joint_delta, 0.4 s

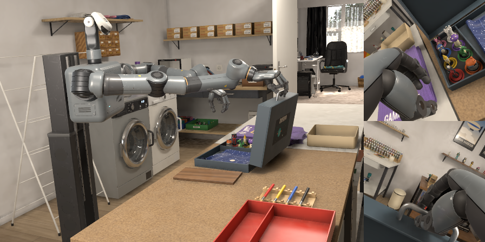R joints 87 -2 -47 17 2 -44 79, 870 2 308, 55 8 -83, 81 -28 51, 6, tips 17 34 124, 24 58 126, 6 56 125, -13 40 66. L joints 21 87 -26 122 65 -54 36, 561 294 184, 0 1 -100, -98 19 0, 31, tips 17 -23 123, 26 -70 125, 6 -70 124, -13 -41 67. Torso joints 638. Base. Camera 809 -1771 546, -21 96 -19, 98 20 -5

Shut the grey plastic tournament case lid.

R400565516766444342493494t501506499i500498499m500496499r500500499 L498503502502500502501501t500500500i500499500m500500500r500500500 B500500500
